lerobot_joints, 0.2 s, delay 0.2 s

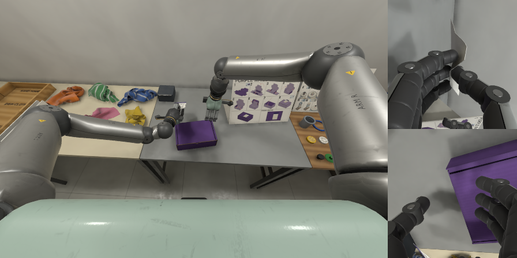R joints 98 18 -117 79 -60 6 -22, 628 -94 973, 13 6 -99, -99 8 -12, 59, tips 0 -39 145, 23 37 147, 0 37 147, -23 37 146. L joints 73 37 -121 106 32 -57 -96, 652 91 984, 91 -17 -39, 39 -2 92, 0, tips 0 7 145, 23 -2 146, 0 -7 148, -23 -6 146. Torso joints 837. Base. Head 0 56. Camera 128 1 1552, 56 0 -83, 0 -100 0
{"right_j1.pos": 97.5, "right_j2.pos": 17.7, "right_j3.pos": -116.9, "right_j4.pos": 79.3, "right_j5.pos": -60.2, "right_j6.pos": 6.4, "right_j7.pos": -22.3, "right_grip.pos": 46, "right_thumb_x.pos": 0.0, "right_thumb_y.pos": -38.9, "right_thumb_z.pos": 144.8, "right_index_x.pos": 23.0, "right_index_y.pos": 37.3, "right_index_z.pos": 146.6, "right_middle_x.pos": 0.0, "right_middle_y.pos": 37.5, "right_middle_z.pos": 146.5, "right_ring_x.pos": -23.0, "right_ring_y.pos": 37.4, "right_ring_z.pos": 146.4, "left_j1.pos": 73.1, "left_j2.pos": 36.6, "left_j3.pos": -121.2, "left_j4.pos": 105.7, "left_j5.pos": 32.0, "left_j6.pos": -57.0, "left_j7.pos": -96.3, "left_grip.pos": 0, "left_thumb_x.pos": 0.0, "left_thumb_y.pos": 6.9, "left_thumb_z.pos": 144.8, "left_index_x.pos": 23.0, "left_index_y.pos": -2.4, "left_index_z.pos": 146.2, "left_middle_x.pos": 0.0, "left_middle_y.pos": -7.1, "left_middle_z.pos": 147.6, "left_ring_x.pos": -23.0, "left_ring_y.pos": -6.2, "left_ring_z.pos": 145.8, "t1.pos": 837.4, "forward.pos": 0.0, "left.pos": 0.0, "turn_left.pos": 0.0, "pan.pos": 0.2, "tilt.pos": 55.9}

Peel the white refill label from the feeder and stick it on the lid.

{"right_j1.pos": 97.4, "right_j2.pos": 17.7, "right_j3.pos": -116.9, "right_j4.pos": 79.3, "right_j5.pos": -60.2, "right_j6.pos": 6.3, "right_j7.pos": -22.4, "right_grip.pos": 46, "right_thumb_x.pos": 0.0, "right_thumb_y.pos": -39.4, "right_thumb_z.pos": 145.0, "right_index_x.pos": 23.0, "right_index_y.pos": 37.9, "right_index_z.pos": 146.7, "right_middle_x.pos": 0.0, "right_middle_y.pos": 37.7, "right_middle_z.pos": 147.0, "right_ring_x.pos": -23.0, "right_ring_y.pos": 37.5, "right_ring_z.pos": 146.7, "left_j1.pos": 77.5, "left_j2.pos": 17.8, "left_j3.pos": -135.1, "left_j4.pos": 109.7, "left_j5.pos": 53.7, "left_j6.pos": -79.7, "left_j7.pos": -101.1, "left_grip.pos": 0, "left_thumb_x.pos": 0.0, "left_thumb_y.pos": 4.9, "left_thumb_z.pos": 144.8, "left_index_x.pos": 23.0, "left_index_y.pos": -3.4, "left_index_z.pos": 146.2, "left_middle_x.pos": 0.0, "left_middle_y.pos": -1.2, "left_middle_z.pos": 145.6, "left_ring_x.pos": -23.0, "left_ring_y.pos": -6.3, "left_ring_z.pos": 146.1, "t1.pos": 838.2, "forward.pos": -0.1, "left.pos": 0.0, "turn_left.pos": 0.0, "pan.pos": 0.1, "tilt.pos": 55.9}
